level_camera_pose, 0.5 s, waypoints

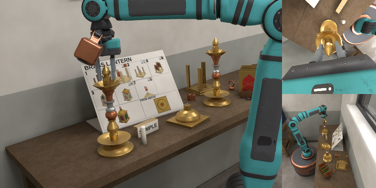R -137 244 1051, 0 100 0, 100 0 -1, 37. Camera 516, -3 29 96, 100 9 0
R466561513500600500600500499037

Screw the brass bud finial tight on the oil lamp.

R466561513500600500600500500018
